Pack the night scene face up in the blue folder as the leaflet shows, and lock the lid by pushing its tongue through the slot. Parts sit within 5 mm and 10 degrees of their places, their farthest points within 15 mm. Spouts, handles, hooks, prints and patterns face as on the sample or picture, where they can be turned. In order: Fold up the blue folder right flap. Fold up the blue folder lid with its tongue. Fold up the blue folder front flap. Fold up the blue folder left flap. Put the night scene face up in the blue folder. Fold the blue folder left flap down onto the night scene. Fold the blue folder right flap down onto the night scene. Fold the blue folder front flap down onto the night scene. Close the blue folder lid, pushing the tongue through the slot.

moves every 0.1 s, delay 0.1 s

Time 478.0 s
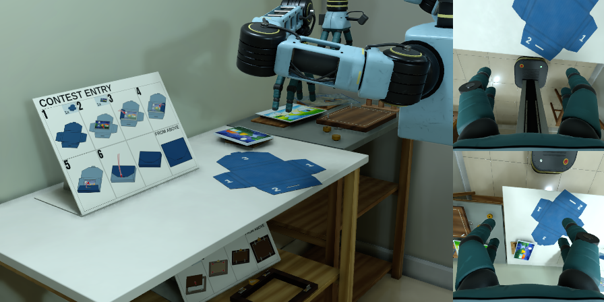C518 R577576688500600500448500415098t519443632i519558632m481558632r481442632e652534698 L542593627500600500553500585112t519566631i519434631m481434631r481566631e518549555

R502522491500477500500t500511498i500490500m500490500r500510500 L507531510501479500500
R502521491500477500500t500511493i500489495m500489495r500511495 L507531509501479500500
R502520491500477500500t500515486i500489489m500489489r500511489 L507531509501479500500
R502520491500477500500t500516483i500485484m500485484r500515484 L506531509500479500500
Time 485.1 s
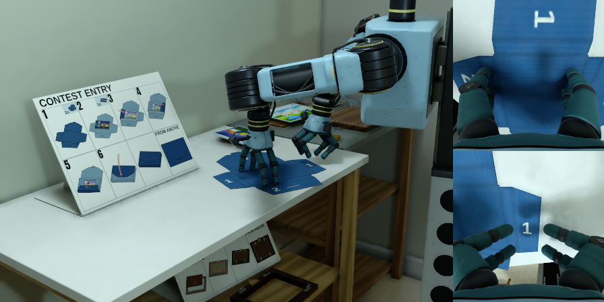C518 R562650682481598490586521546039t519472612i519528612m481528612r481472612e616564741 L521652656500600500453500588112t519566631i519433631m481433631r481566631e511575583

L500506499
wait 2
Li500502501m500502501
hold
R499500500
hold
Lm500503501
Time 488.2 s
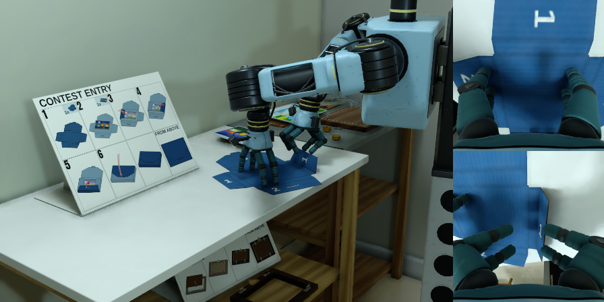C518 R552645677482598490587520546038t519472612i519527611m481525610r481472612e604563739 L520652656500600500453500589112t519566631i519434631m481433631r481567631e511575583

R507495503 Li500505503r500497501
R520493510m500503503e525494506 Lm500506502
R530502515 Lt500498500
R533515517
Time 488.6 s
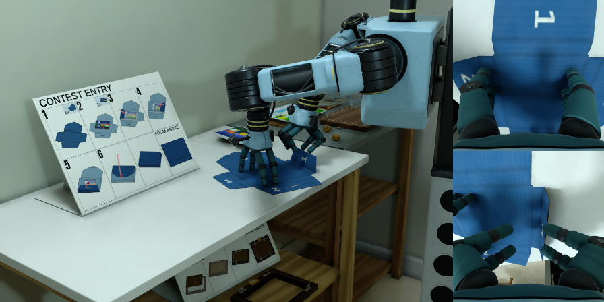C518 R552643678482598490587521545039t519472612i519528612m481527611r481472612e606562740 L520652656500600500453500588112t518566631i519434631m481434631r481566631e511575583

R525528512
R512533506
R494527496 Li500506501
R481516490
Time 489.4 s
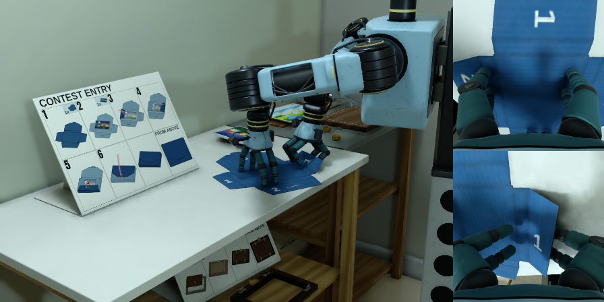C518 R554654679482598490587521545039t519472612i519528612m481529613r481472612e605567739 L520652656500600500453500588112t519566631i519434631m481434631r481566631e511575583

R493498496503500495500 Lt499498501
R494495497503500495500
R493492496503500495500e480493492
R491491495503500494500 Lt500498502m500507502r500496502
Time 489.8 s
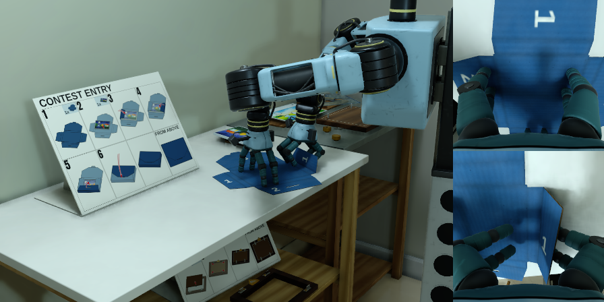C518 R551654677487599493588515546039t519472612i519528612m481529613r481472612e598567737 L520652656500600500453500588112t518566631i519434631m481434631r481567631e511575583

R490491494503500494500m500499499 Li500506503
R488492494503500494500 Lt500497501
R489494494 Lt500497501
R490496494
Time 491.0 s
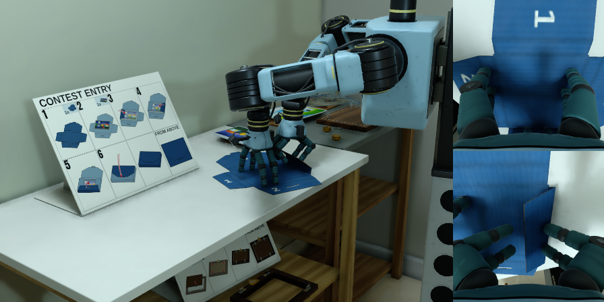C518 R544650674495600498588505546039t519472612i519528612m481528612r481472612e587564732 L520652656500600500453500589112t519566631i519434631m481434631r481566631e511575583

Lm500507502
Lr500496501
R500494500
R501484500
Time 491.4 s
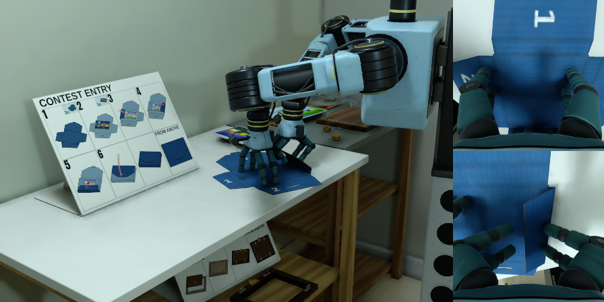C518 R544650674495600498588505546039t519472612i519528612m481528612r481472612e587564732 L520652656500600500453500589112t519566630i519434631m481434631r481566631e511575583

R502474503500502499500 Lt500497502
R504470509501505498500 Lm500507503
R502473516501510497500 Lr500495502
R498482521501516497500
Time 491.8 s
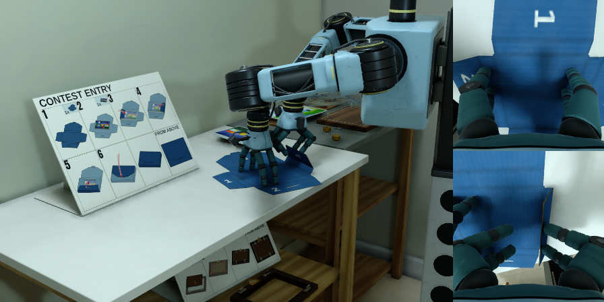C518 R545643675495600498589505544039t519472612i519528612m481528612r481472612e590561733 L520652656500600500453500589112t519566631i519434631m481434631r481566631e511575583

R493489524500521498500
R490493525500523498500 L501507499
R489494524500523499500e509495504 Li500507502
R489494524501523499500
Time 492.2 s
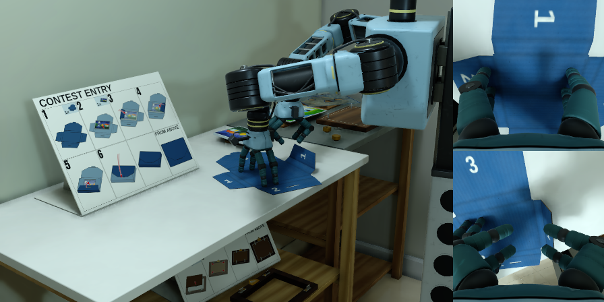C518 R543637682498600499597502524039t519472612i519528612m481528612r481472612e594559736 L520652656500600500453500589112t519566631i519434631m481434631r481566631e511575583

R487495523501523499500
R486497523501523499500
R483500522500523499500
R482502520500523499500 Li500506503m500508502
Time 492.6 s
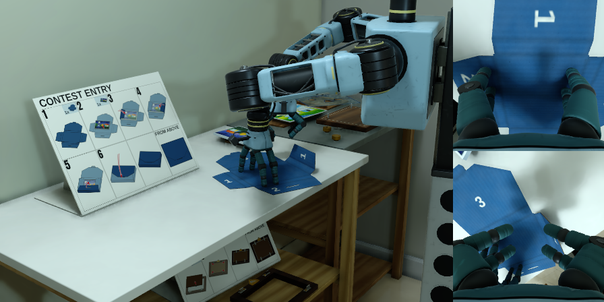C518 R539636691499600500600501497039t519472612i519528612m481528612r481472612e596558736 L520652656500600500453500589112t519566631i519434631m481434631r481566631e511575583

R479504518500523499500 Lt499497501
R477506516500523499500
R474509514500523499500
R471512513500523499500
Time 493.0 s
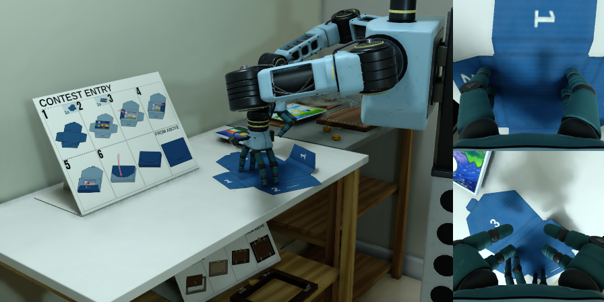C518 R532637697501600499595499470039t519472612i519528612m481528612r481472612e594559736 L520652656500600500453500589112t518566631i519434631m481434631r481566631e511575583

R470515511500523499500 Lt500497501m500507503r500495503
R468516510500523499500
R468516509499524500500
R468516509499524500500 Lr500495502
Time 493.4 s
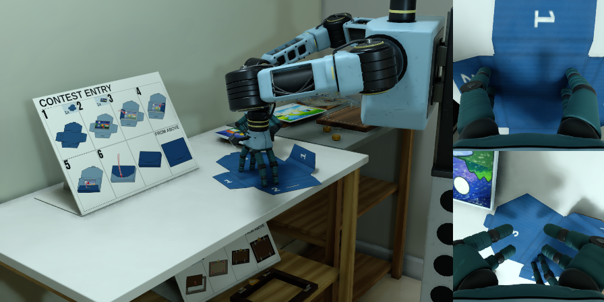C518 R522642701503600498583497445039t519472612i519528612m481528612r481472612e587562732 L520652656500600500453500589112t518566631i519434631m481434631r481566631e511575583

R468516510499523500500
R468516510500523500500 Li500507502
R468516509500522500500
R470517508500521500500 Lr500495501
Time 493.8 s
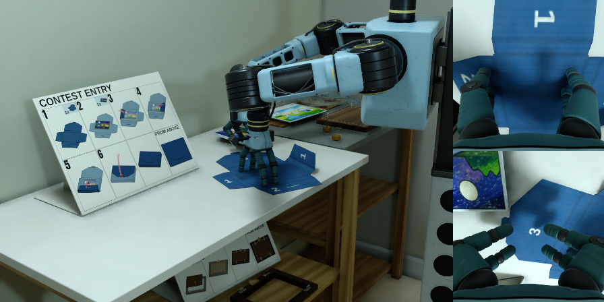C518 R511647705503600496565495424039t519472612i519528612m481528612r481472612e579566726 L520652656500600500453500589112t518566631i519434631m481434631r481566632e511575583

R476517507501517500500 Lt500498501
R486518504502510501500
R495517500503505502500
R500513496503501502500
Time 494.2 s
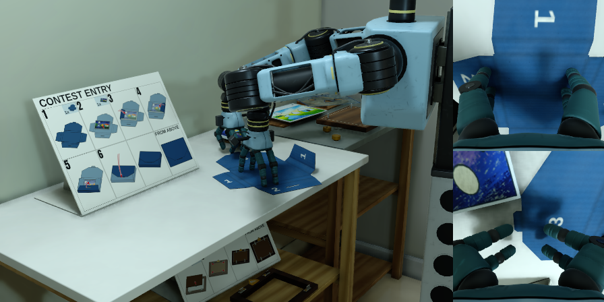C518 R503653707503600496548495412039t519472612i519528612m481528612r481472612e572571719 L520652656500600500453500589112t518566631i519434631m481434631r481566631e511575583

R503508494502500502500
R504504492e501497501
R504502493501500501500
Ri500501501m500501501
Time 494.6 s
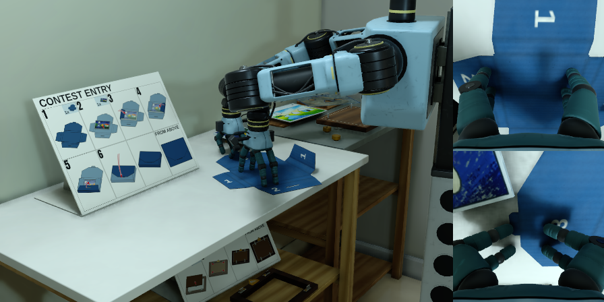C518 R503656706501600498547498412038t519472612i519527612m481527612r481472612e572572718 L520652656500600500453500588112t519566631i519434631m481434631r481566631e511575583

R503501496502500501500
R502500496504500502500 Lt500497501
R502499496504500502500
R502497496504500502500t500502498i500502501 Lr500495502
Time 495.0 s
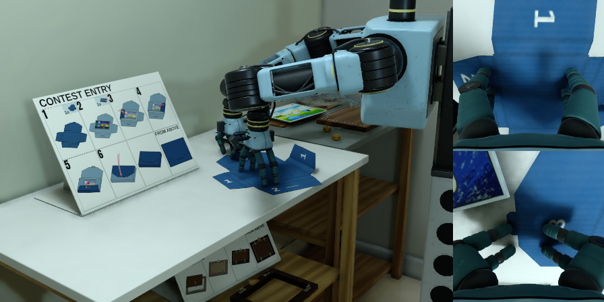C518 R503656705499600501547501412040t519470614i519527612m481527612r481472612e573571719 L520652656500600500454500589112t519566631i519434631m481434631r481566631e511575583

R503496494501500500500m500502501
R504495492499500499500t500503498 Lm500508503
R504495490497500498500t500503497m500501500
R505498489496500498500t500504497
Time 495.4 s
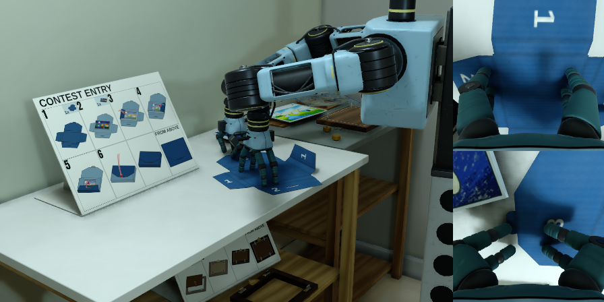C518 R504655705498600504547504412042t519470614i519528613m481528613r481472612e573569720 L520652656500600500454500589112t519566631i519434631m481433631r481566631e511575583

R504498491m500499500 Lt500498501
R501495497497500499500t500502498 Lm500509503
R495492508498500499500 Lt500498501
R491493517498500499500t500499501
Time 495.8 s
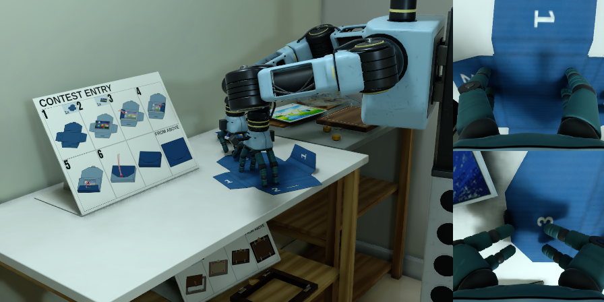C518 R505653702500600501547501412038t519474611i519528613m481528613r481472612e573569720 L521652656500600500454500589112t519566631i519434631m481434631r481566631e511575583

R491498518t500498502 Lr500496502
R494501512
hold
Lm500509503
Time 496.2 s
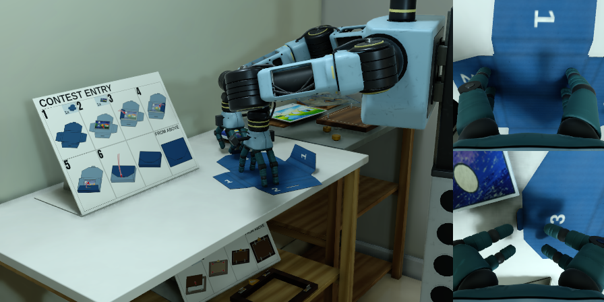C518 R502652707501600499547498412040t519472612i519528613m481528613r481472612e572570719 L521652656500600500454500589112t519566631i519434631m481434631r481566631e511575583

Lt500498501
Li500508503
R500501501
R500508501499501499500
R501514500498501499500
R503514495
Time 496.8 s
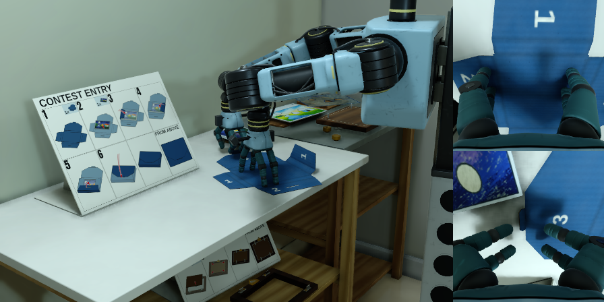C518 R502652708501600499547498412040t519472612i519528613m481528613r481472612e572570719 L521652656500600500454500589112t519566631i519434631m481434631r481566631e511575583

R505508489m500501500
R507502485501500501500
R508499484503500502500
R507499487
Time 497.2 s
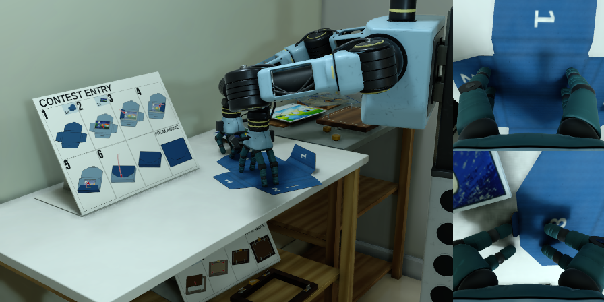C518 R503656705501600498546497411040t519472612i519528613m481528613r481472612e572572718 L521652656500600500454500589112t519566631i519434631m481434631r481566631e511575583

R505499490 Lr500496501
R503499493 Lt500498500
R499500496
R488500501497500498500t500501499
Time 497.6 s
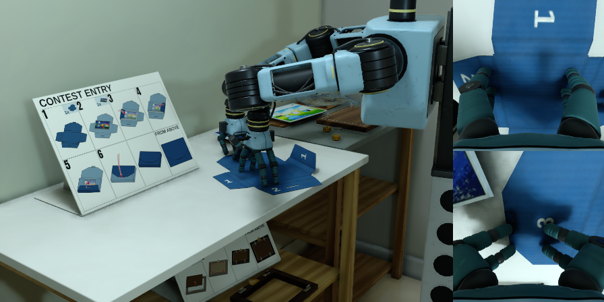C518 R505655701500600500546500411041t519471613i519528613m481528613r481472612e573570720 L521652656500600500454500589112t519566631i519434631m481434631r481566631e511575583

R478500505493500496500
R477501503491500495500
R485502498492500496500
R495502492495500498500
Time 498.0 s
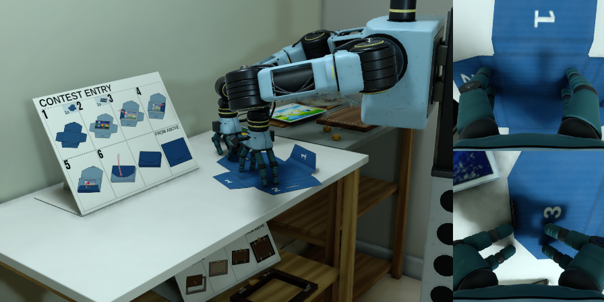C518 R500655702504600494546493411040t519472612i519528613m481528613r481472612e569573714 L521652656500600500454500589112t519566631i519434631m481434631r481566631e511575583

R502501490 Lt500498501
R504500492499500500500
Rt500499501r500499501
R502497497
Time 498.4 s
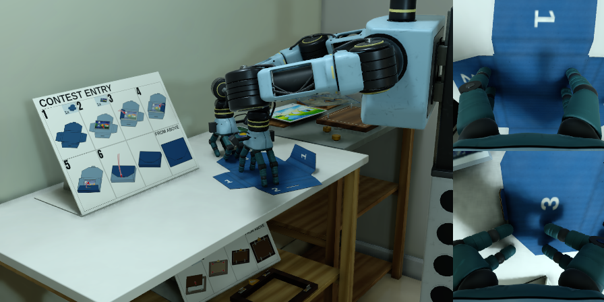C518 R499656699505599490546488412040t519472612i519528613m481528613r481472612e567574711 L521652656500600500454500589112t519566631i519434631m481434631r481566631e511575583

R502492497499500499500 Lt500498502
R502484497498500499500t500501499
R503476495497500499500t500502498
R504471493497500499500
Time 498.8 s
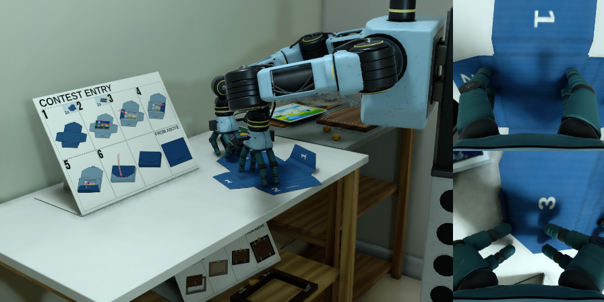C518 R499653699506599489546487412042t519470614i519528613m481528613r481472613e568573712 L521652656500600500454500589112t519566632i519434631m481434631r481566631e511575583

R505470490497500498500t500503498 Lr500496502
R507471487497501498500t500503497 Lt501498500i500508503
R508472484497501498500t500504497
R510474481496500498500
